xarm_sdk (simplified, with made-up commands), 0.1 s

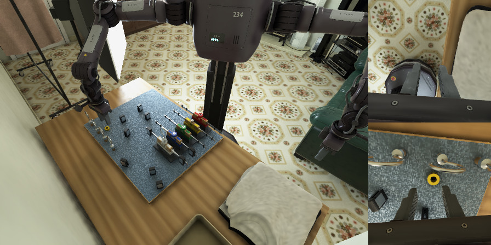R 388 -523 835, 0 0 -100, -36 -93 0, 39. L 427 430 927, 0 0 -100, 85 -53 0, 28. Base. Camera 958 25 1542, -67 -16 -73, -24 97 0
right.set_servo_cartesian([387.6, -522.7, 834.8, -179.8, 0.1, -21.3])
right.set_gripper_position(300)
left.set_servo_cartesian([427.1, 430.1, 926.7, -180.0, 0.1, 58.0])
left.set_gripper_position(218)
base.move(0.0, 0.0, 0.0)

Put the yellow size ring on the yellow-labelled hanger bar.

right.set_servo_cartesian([388.6, -533.9, 827.4, -180.2, -0.3, -23.3])
left.set_servo_cartesian([427.1, 430.3, 926.7, -180.0, 0.2, 58.0])
